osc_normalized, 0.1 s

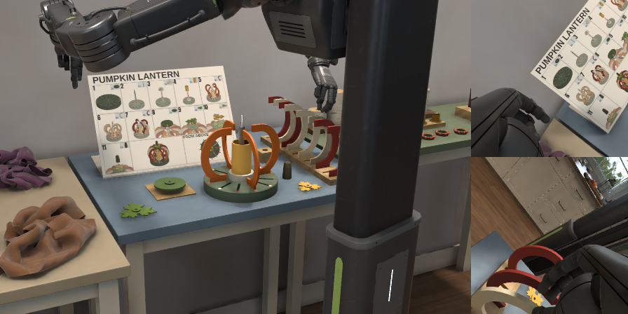R 315 -294 988, 6 20 -98, -96 27 0, 14, tips 13 26 105, 20 52 106, 5 53 105, -8 34 56, -18 33 50. L 574 333 1111, 0 0 -100, -82 57 0, 45, tips 13 0 104, 13 -79 105, 6 -37 62, -8 -34 55, -18 -32 50. Base. Camera -823 1020 1472, 71 -61 -35, -65 -76 1

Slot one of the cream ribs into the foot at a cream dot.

[0.010, 0.000, -0.014, 0.000, 0.001, 0.007, 0.66, 0.000, 0.000, 0.000, 0.000, 0.000, 0.000, 0.000, 0.000, 0.000, 0.000, 0.000, 0.000, 0.000, 0.000, 0.000, 0.000, 0.000, 0.000, 0.000, 0.000, 0.000, -0.13, 0.000, 0.000, 0.000, 0.000, 0.000, 0.000, 0.000, 0.000, 0.000, 0.000, 0.000, 0.000, 0.000, 0.000, 0.000, 0.000, 0.000, 0.000]
